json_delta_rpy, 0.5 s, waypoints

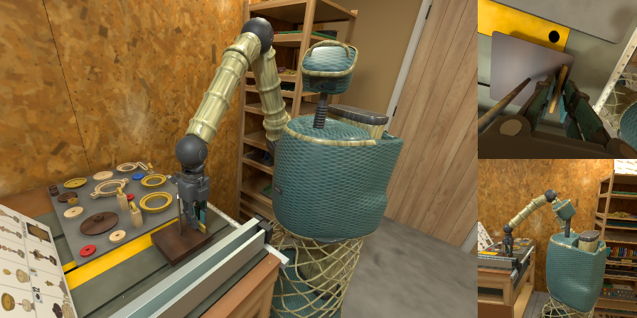R 573 119 942, -1 0 -100, -91 -41 1, 20. Base. Camera 658 668 1401, -34 -84 -41, -93 36 4

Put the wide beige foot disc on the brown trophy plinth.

{"arm": {"position": {"x": 0.8, "y": -0.7, "z": 9.5}, "rotation": {"roll": -0.1, "pitch": 0.0, "yaw": 0.0}}}
